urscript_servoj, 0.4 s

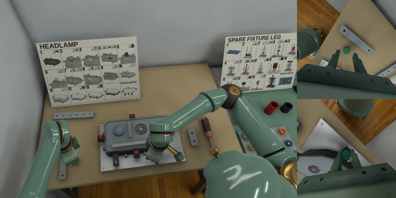R joints 115 7 -89 104 -117 109 26, 428 41 65, 1 0 -100, -59 81 -1, 25. L joints 113 55 -90 92 -126 117 92, 574 333 64, 0 1 -100, 100 7 0, 40. Torso joints 169. Base. Camera 184 248 902, 49 -30 -82, -48 -88 4
servoj([2.0119, 0.1148, -1.5568, 1.8159, -2.0474, 1.9073, 0.4578]) # right
rq_move(196) # right
servoj([1.9739, 0.9575, -1.5704, 1.6022, -2.2007, 2.0454, 1.6049]) # left
rq_move(162) # left
set_torso([0.169])
set_base([0.000, 0.000, 0.0000])

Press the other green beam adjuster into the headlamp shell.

servoj([1.9575, 0.1165, -1.5061, 1.8167, -2.1202, 1.9777, 1.0182]) # right
rq_move(222) # right
set_base([0.000, 0.000, 0.0001])
